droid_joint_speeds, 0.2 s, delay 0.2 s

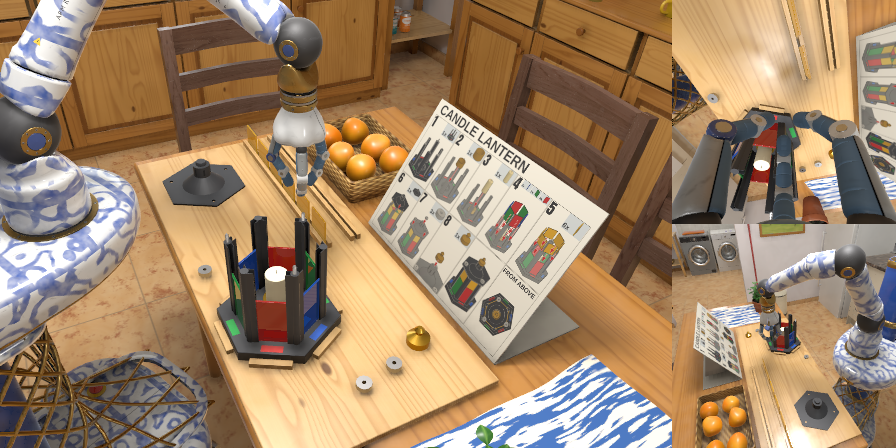R joints 7 32 -55 103 30 60 1, 355 -332 192, 0 0 -100, 27 -96 0, 25, tips 0 -21 146, 18 10 146, -18 10 146. Torso joints 500. Base. Camera -291 -900 763, 63 47 -61, 62 -79 3

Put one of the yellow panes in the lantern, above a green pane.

[0.19, 0.19, 0.49, -0.16, -0.06, -0.19, -1.15, 0.83, 0.000, 0.000, 0.000, 0.000, 0.000, 0.000, 0.000, 0.000, 0.000, 0.007, 0.000, 0.000, 0.00]
